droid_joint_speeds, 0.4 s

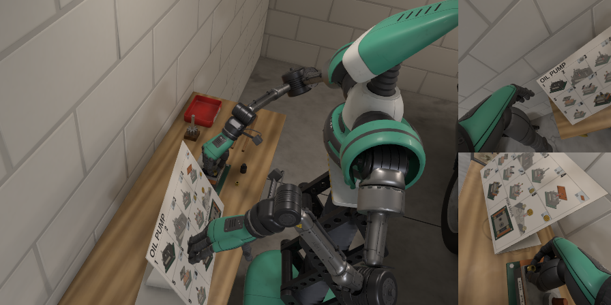R joints 39 40 -60 114 39 -62 22, 424 -35 88, 0 0 -100, 75 66 0, 2, tips 14 34 124, 16 58 124, 6 43 70, -10 41 62, -21 40 56. L joints 2 57 41 118 66 -101 4, 372 465 343, 0 0 -100, -100 0 0, 96, tips 15 12 123, 21 -106 124, 4 -106 125, -13 -107 122, -28 -104 102. Torso joints 369. Base. Camera 390 1023 1132, 0 -74 -67, -99 -9 11

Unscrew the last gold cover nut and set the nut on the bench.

[0.34, 0.00, -0.12, -0.45, 1.36, 0.15, -1.90, 1.00, 0.001, 0.014, -0.004, 0.003, -0.013, -0.003, 0.001, 0.002, -0.006, 0.002, 0.001, -0.006, -0.001, 0.000, -0.003, 0.00, 0.00, 0.00, 0.00, 0.00, 0.00, 0.00, 0.00, 0.000, 0.000, 0.000, 0.000, 0.000, 0.000, 0.000, 0.000, 0.000, 0.000, 0.000, 0.000, 0.000, 0.000, 0.000, 0.000, 0.000, 0.000, 0.000]
